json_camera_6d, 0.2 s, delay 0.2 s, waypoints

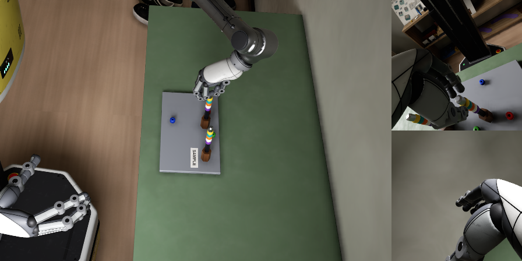R -241 85 1015, 64 -63 44, 77 57 -29, 104, tips 9 -10 133, 25 112 135, 7 113 135, -11 113 131. L 43 -106 1676, -9 59 80, 97 -13 20, 23, tips 15 -31 134, 25 -70 135, 6 -70 135, -11 -44 71. Base. Camera 1444, 9 -59 -80
{"right": {"position": [-0.241, 0.085, 1.015], "rotation": [0.070, -0.523, -0.850, 0.767, 0.572, -0.289], "gripper": 0.104, "thumb": [0.009, -0.010, 0.133], "index": [0.025, 0.112, 0.135], "middle": [0.007, 0.113, 0.135], "ring": [-0.011, 0.113, 0.131]}, "left": {"position": [0.043, -0.106, 1.676], "rotation": [-0.228, -0.795, 0.562, 0.970, -0.135, 0.203], "gripper": 0.023, "thumb": [0.015, -0.031, 0.134], "index": [0.025, -0.070, 0.135], "middle": [0.006, -0.070, 0.135], "ring": [-0.011, -0.044, 0.071]}, "base": [0.000, 0.000, 0.000]}

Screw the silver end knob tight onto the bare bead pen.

{"right": {"position": [-0.241, 0.084, 1.015], "rotation": [0.068, -0.524, -0.849, 0.768, 0.571, -0.290], "gripper": 0.104, "thumb": [0.009, -0.010, 0.133], "index": [0.025, 0.112, 0.135], "middle": [0.007, 0.113, 0.135], "ring": [-0.011, 0.113, 0.131]}, "left": {"position": [0.043, -0.107, 1.678], "rotation": [-0.854, -0.458, 0.247, 0.513, -0.666, 0.542], "gripper": 0.023, "thumb": [0.015, -0.031, 0.134], "index": [0.026, -0.069, 0.136], "middle": [0.007, -0.070, 0.135], "ring": [-0.011, -0.044, 0.071]}, "base": [0.000, -0.001, 0.000]}
